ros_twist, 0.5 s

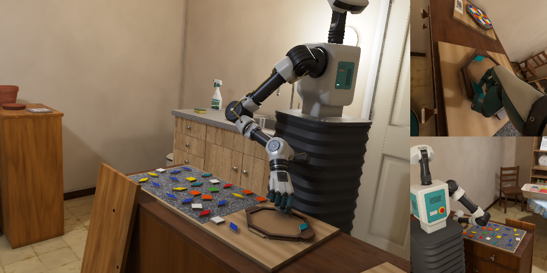R 252 -370 25, 0 0 -100, 93 -37 0, 10, tips 17 29 107, 18 64 108, 6 45 63, -10 42 56, -22 41 51. Base. Camera 1097 -1050 496, -90 39 -21, 39 92 7

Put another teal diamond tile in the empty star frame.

twist: {linear: {x: 0.000, y: 0.000, z: 0.002}, angular: {x: 0.00, y: 0.00, z: 0.00}}
gripper: {position: 0.018}
thumb: {thumb_x: -0.001, thumb_y: -0.023, thumb_z: 0.007}
index: {index_x: -0.004, index_y: 0.024, index_z: 0.004}
middle: {middle_x: 0.000, middle_y: -0.001, middle_z: 0.003}
ring: {ring_x: 0.000, ring_y: 0.000, ring_z: 0.000}
little: {little_x: 0.000, little_y: 0.000, little_z: 0.000}
cmd_vel: {linear: {x: 0.000, y: 0.000}, angular: {z: 0.000}}
